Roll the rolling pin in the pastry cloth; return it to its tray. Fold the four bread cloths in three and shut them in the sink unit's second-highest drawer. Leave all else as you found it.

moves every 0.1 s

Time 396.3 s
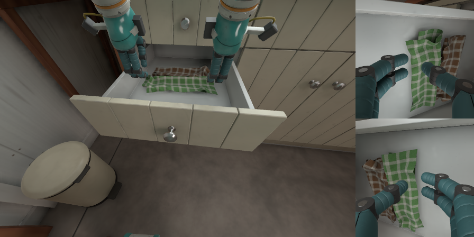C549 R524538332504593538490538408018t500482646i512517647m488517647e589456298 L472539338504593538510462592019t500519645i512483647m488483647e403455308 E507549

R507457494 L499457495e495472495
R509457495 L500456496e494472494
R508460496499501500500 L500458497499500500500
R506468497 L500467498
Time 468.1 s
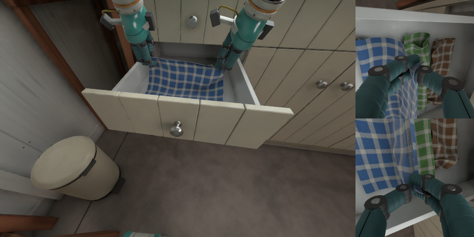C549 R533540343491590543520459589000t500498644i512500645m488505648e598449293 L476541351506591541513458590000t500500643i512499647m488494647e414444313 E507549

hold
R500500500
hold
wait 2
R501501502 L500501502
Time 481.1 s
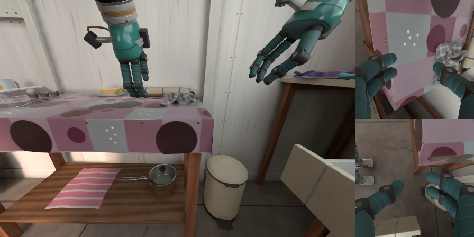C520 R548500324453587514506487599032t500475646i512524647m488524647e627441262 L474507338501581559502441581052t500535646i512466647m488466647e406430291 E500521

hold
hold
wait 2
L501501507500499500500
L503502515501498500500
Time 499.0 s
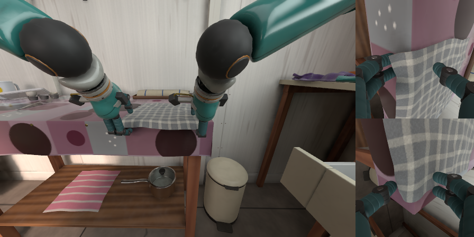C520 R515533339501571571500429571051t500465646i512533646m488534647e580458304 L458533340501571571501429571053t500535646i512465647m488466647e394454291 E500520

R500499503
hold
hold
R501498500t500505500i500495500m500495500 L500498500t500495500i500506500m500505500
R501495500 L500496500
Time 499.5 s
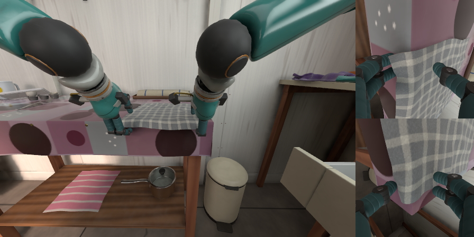C520 R515532340501571571500429571050t500466646i512533647m488533647e581457304 L458533340501571571501429571051t500534646i512466647m488467647e394454291 E500520

R500493500t500505500i500495500m500495500 L500494500t500495500i500506500m500505500
R500494500t500505500i500495500m500495500 L500495499t500494500i500506500m500505500
R500495499t500505500i500494500m500495500 L500496499t500494500i500506500m500505500
R500495499t500505500i500494500m500495500 L500496499t500494500i500506500m500505500
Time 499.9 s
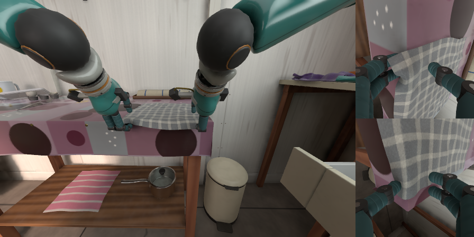C520 R515530340501571571501429571037t500472646i512527647m488527647e581456303 L458530340501571571501429571037t500527646i512474647m488473647e393453290 E500520

R500494499t500506500i500494500m500495500e501493499 L500495498t500494500i500506500m500505500
R500495499t500506500i500494500m500495500e501493499 L500495498t500494500i500506500m500505500
R500496499t500506500i500494500m500495500e500497500 L500496499t500494500i500506500m500505500
R500498500t500507500i500494500m500495500e500499500 L500499499t500494500i500506500m500505500
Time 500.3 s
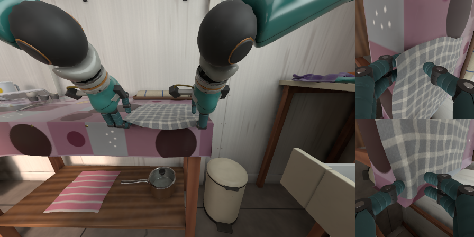C520 R515528339500571571500429571026t500477646i512520647m488521647e581454303 L458529339501571571501429571023t500520646i512481647m488479647e393452290 E500520

Rt500507500i500494500m500495500e500499500 L500498499t500494500i500506500m500505500
R500496502t500507499i500494500m500495500 Lt500494500i500506500m500505500
Rt500507499i500494500m500495500 L500501500t500494500i500501499m500505500
R500500503t500507500i500494500m500495500 Lt500494500m500505500
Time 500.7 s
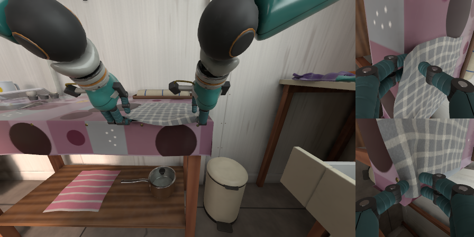C520 R515526339501571571500429571013t500484646i512513647m488515647e582453303 L458527339501571571501429571010t500513646i512486647m488484647e393451290 E500520

R500502503t500506500i500494500m500495500 L500501501t500494500m500505500
R500502502t500505500i500494500m500495500 L500501501t500494500m500505500
Rt500506500i500494500m500495500 L500501500t500494500m500505500
R500502500t500506500i500494500m500495500 L500502499t500494500m500506500
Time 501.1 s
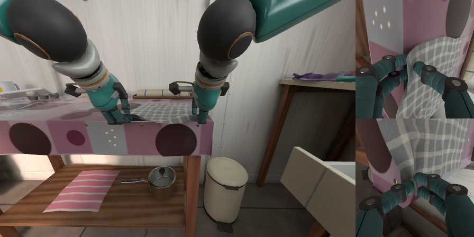C520 R515527340501571571500429571000t500491646i512507647m488510647e582453303 L458528340501571571501429571001t500506646i512484646m488490647e393451290 E500520

R500503499t500506500i500494500m500494500 L500503499m500506500
R500502498t500507499i500494499m500494500 L500502498m500506499
R500501498t500503498m500494499 Lm500508499
Rt500510496i500490496m500493497 Lm500506498
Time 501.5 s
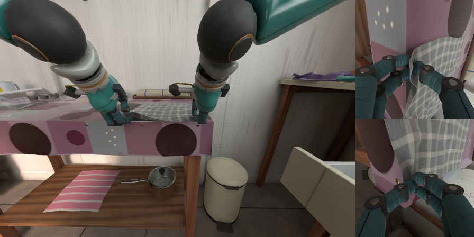C520 R515528340501571571500429571000t500493647i512506649m488506648e582454303 L458529339501571571501429571000t500504647i512485646m488491648e393452290 E500520

Rt500523488i500480490m500484492 Lt500484492i500509497m500513494
Rt500533478i500472483m500476485 Lt500473482i500519492m500522487
Rt500535474i500469480m500473483 L500500500t500467475i500524488m500528483
Rt500534475i500469481 Lt500468477m500528484
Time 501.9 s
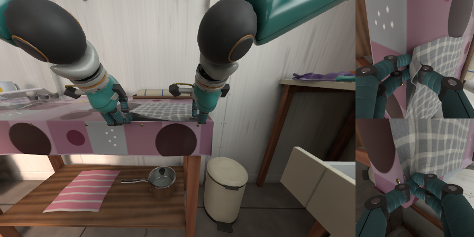C520 R515528339501571571500429571000t500496646i512504648m488504647e582454303 L458529339501571571501429571000t500501645i512488645m488493647e393452290 E500520

Rm500474484 Lt500469477
Li500522490m500526485
hold
R500499501 L500499501
R500496501499500501500 L500496502499500500500
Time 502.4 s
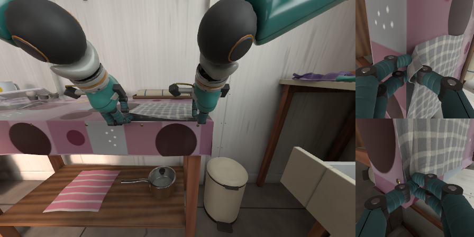C520 R515528339501571571500429571000t500496646i512504648m488504647e582454303 L458528339501571571501429571000t500500645i512488645m488495646e393452290 E500520

R500491502498500501500 L500492503498500500500e501490499
R500488504497500500500 L500488504497500500500
R500486505496500500500 L500486505496500500500
R500486504495500500500 L499486505495500501500
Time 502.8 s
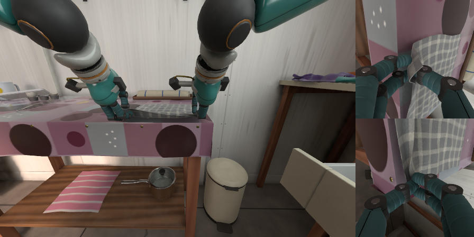C520 R515524341500574567501433574000t500496646i512504648m488504647e583451302 L458525340501574567501433574000t500500645i512488645m488495646e392448289 E500520

R500484504496500500500 L499485505496499501500
R500485504496500500500 L500485505496499500500
R500484505495501500500 L500484506495500500500
R500482505494501500500 L500482506495500500500
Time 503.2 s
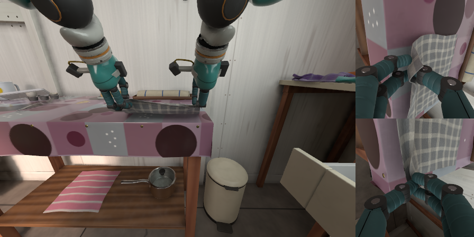C520 R515517342500579562501438579000t500496646i512504648m488504647e585446300 L458518342500578562500438578000t500500645i512488645m488495646e392443287 E500520

R500480506494500500500 L499480506494500501500e502484495
R501478507493500500500e502485495 L500478506493500501500e503483495
R501477507493500500500e500484495 L500477507492500500500e503487496
R500476507493500500500 L500476507492500500500i500522489e504487497
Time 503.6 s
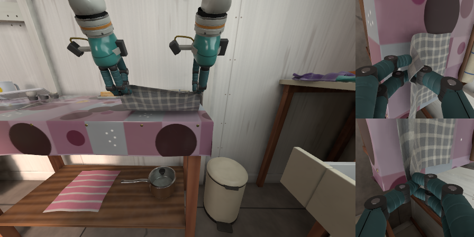C520 R515508345500584555501445584000t500496646i512504648m488504647e585439298 L458509345500584555501445583000t500500645i512488645m488495646e393436285 E500520

R500482505493500500500 L500481506494500500500
R500486504495500500500 L500486504496500500500
R500491503 L500492502497500500500
hold
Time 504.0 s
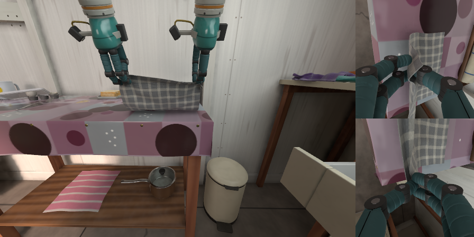C520 R515501346500588547501453588000t500496646i512504648m488504647e585436297 L458502347500588547501453588000t500500645i512488645m488496646e394433284 E500520

hold
hold
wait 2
R501501500
hold
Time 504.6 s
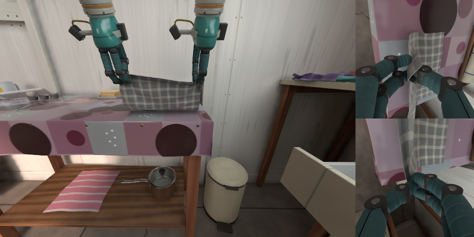C520 R515501346500588547501453588000t500496646i512504648m488504647e585436297 L458502347500588547501453588000t500500645i512488645m488496646e394433284 E500520

hold
hold
R500494500498500500500 L499494500499500500500
R500487501497500500500 L500487501497500500500
R500479501495500500500 L500478501495500500500
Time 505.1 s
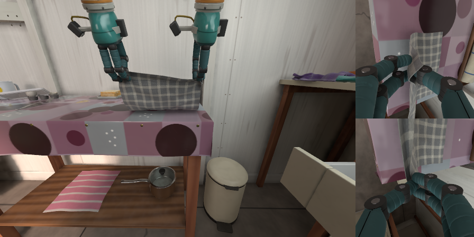C520 R515499346500589546501454589000t500496646i512504648m488504647e585435297 L458500347500589546501454589000t500500645i512488645m488496646e395432284 E500520

R500473501494501500500 L500473501494500501500
R500469501493501500500 L500469501494500501500
R500469501493500500500e494486496 L500469501493500500500
R500469500493500500500 L500469500493499500500
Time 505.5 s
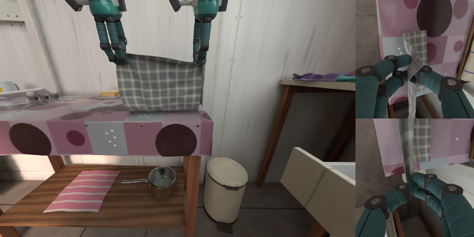C520 R515486346500593536501464593000t500496646i512504648m488504646e583431295 L458486347500593536501464593000t500500645i512488645m488496646e397428283 E500520

R500470498494500499500 L500470498493499500500
R500472495494500499500 L500472495494500500500e507488497
R500474492495500500500 L500474492495500500500
R500475490496500500500 L500475490496500501500
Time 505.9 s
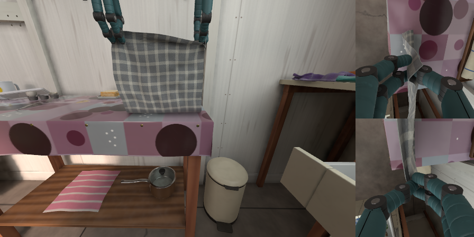C520 R515473344500596527501473596000t500496646i512504648m488504646e581426294 L458474344500596528500472596000t500500645i512488645m488496646e400423282 E500520

R500476490496500500500 L500476490496500501500
R500477490495500500500 L500477490496500500500
R500478490495501500500 L500478489496500500500
R499481490497501500500 L499481489496500500500
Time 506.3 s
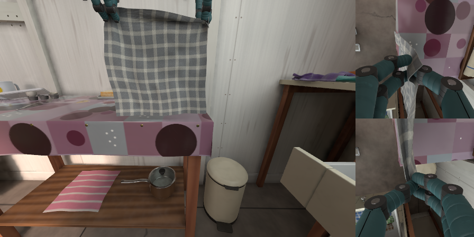C520 R515463339500598521501479598000t500496646i512504648m488504646e579423292 L458464339500598522501478598000t500500645i512488645m488496646e401420281 E500520

R499484489498500500500i500470481e498490494 L499484489497500500500
R500486489498500500500 L500486490498500500500
R500486490498500500500 L500487490498500500500
R500490492 L500489492
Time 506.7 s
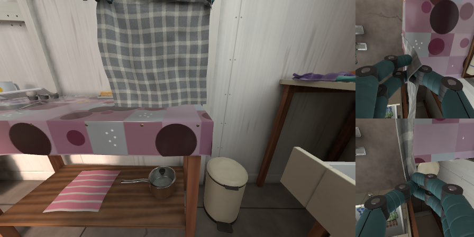C520 R515456334500598518501482598000t500496646i512504648m488504646e579419290 L458457335500598518501482598000t500500645i512488645m488496646e401418280 E500520

R500493494499500500500 L500493495499500500500
L500497497
hold
hold
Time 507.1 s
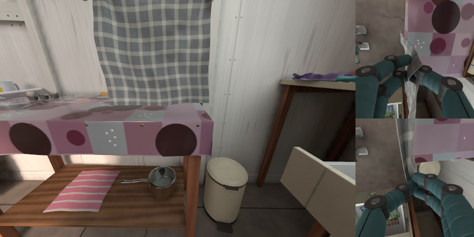C520 R515454333500599517501483599000t500496646i512504648m488504646e579418290 L458455333500598517501483598000t500500645i512488645m488496646e401417279 E500520

hold
hold
B501501497
B502502491
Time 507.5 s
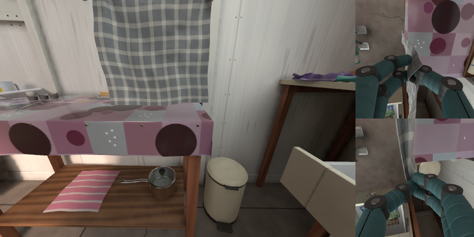C520 R515454333500599517501483599000t500496646i512504648m488504646e579418290 L458455333500598517501483598000t500500645i512488645m488496646e402417279 E500520

B503503483
B505505477
B507506471
B508507464
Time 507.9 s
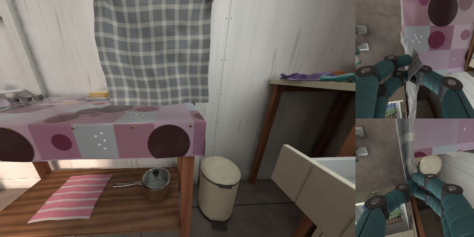C520 R515454333500599517501483598000t500496646i512504648m488504646e579418290 L458455333500598517501483598000t500500645i512488645m488496646e402417279 E500520

B509508458
B511510452
B512511447
B513512442
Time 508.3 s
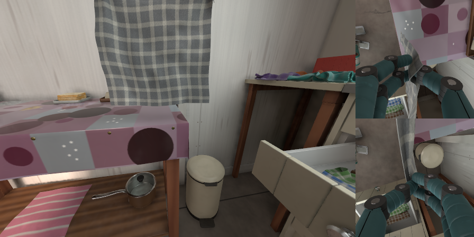C520 R515454333500599517501483599000t500496646i512504648m488504646e579418290 L458455333500598517501483598000t500500645i512488645m488496646e402417279 E500520

B515512438
B516513433
B516514429
Rm500475485 B517514426
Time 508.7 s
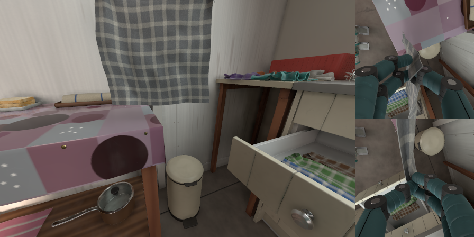C520 R515454333500599517501483599000t500496646i512504648m488504646e579418290 L458455333500599517501483598000t500500645i512489645m488496646e402417279 E500520

B518515423
B519515420
B519516418
B519516418
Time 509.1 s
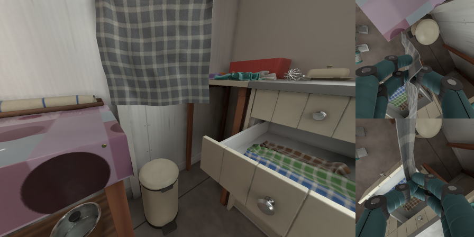C520 R515454333500599517501483599000t500496646i512504648m488503646e579418290 L458455333500599517501483599000t500500645i512489645m488496646e402417279 E500520

B519516417
B519516416
B520516416
B520516418
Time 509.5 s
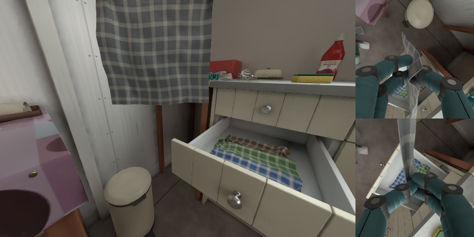C520 R515454333500599517501483599000t500496646i512504648m488503646e579418290 L458455333500598517501483598000t500500644i512489645m488496646e402417279 E500520

B519515419
B518515421
B517515423
B517514426
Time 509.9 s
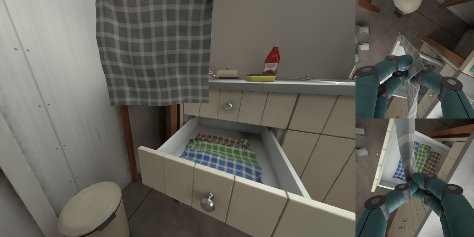C520 R515454333500599517501483599000t500496646i512504648m488502646e579418290 L458455333500599517501483599000t500500644i512489645m488496646e402417279 E500520

B516514430
B515513434
B514512438
B513511442
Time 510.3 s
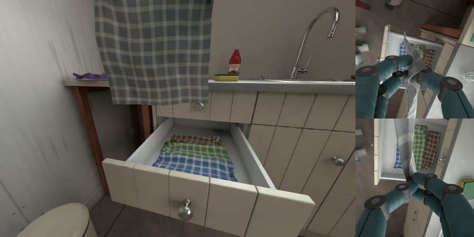C520 R515454333500599517501483599000t500496646i512504648m488501645e580418289 L458455333500599517501483599000t500500644i512489645m488496646e403417282 E500520

B512511448
B511510453
B509508459
B508507465
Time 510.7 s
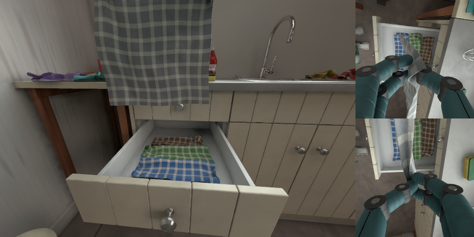C520 R515454333500599517501483599000t500496646i512504648m488501645e579418290 L458455333500599517501483598000t500500644i512489645m488496646e402417279 E500520

B507506472
B505504478
L499500500 B503503485
B502502491
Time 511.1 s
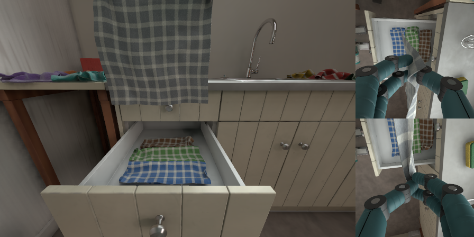C520 R515454333500599517501483599000t500496646i512504648m488501645e579418290 L458455333500598517501483598000t500500644i512489645m488496646e402417279 E500520

hold
hold
hold
hold
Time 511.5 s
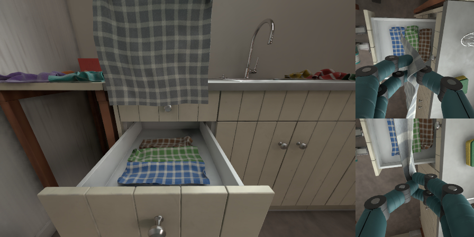C520 R515454333500599517501483599000t500496646i512504648m488501645e579418290 L458455333500598517501483598000t500500644i512489645m488496646e401417279 E500520

E501505
E506527
E514558
E521585
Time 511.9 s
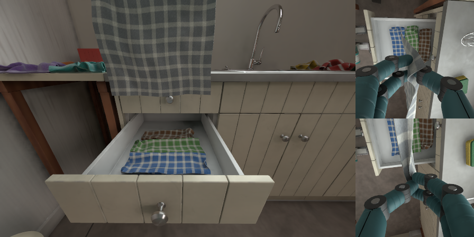C523 R516453333500599517502483599000t500496646i512504648m488501645e579417289 L459454334500598517502483598000t500500644i512489645m488496646e402416280 E501524

E523596
E520584
E513555
hold
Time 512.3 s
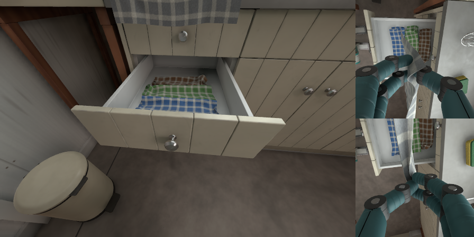C547 R526444334502599517512483598000t500496646i512504648m488501645e585408284 L470445340502598517512483598000t500500644i512489645m488496646e408407293 E506547

hold
hold
hold
hold
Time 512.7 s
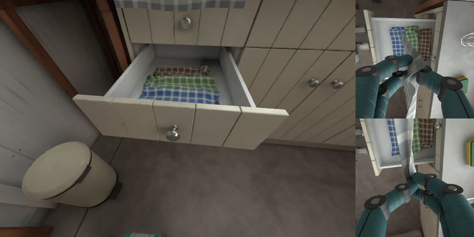C549 R527444334502599517513483598000t500496646i512504648m488501645e585408284 L471445341502598517512483598000t500500644i512489645m488496646e408406294 E507549

hold
hold
hold
hold
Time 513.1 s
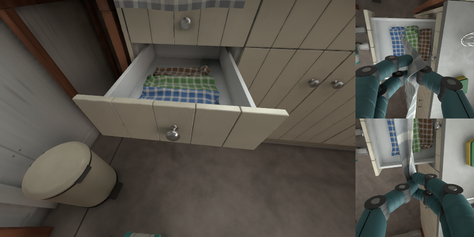C549 R527444334502599517513483598000t500496646i512504648m488501645e585408284 L471445341502598517512483598000t500500644i512489645m488496646e408406294 E507549

hold
hold
hold
hold
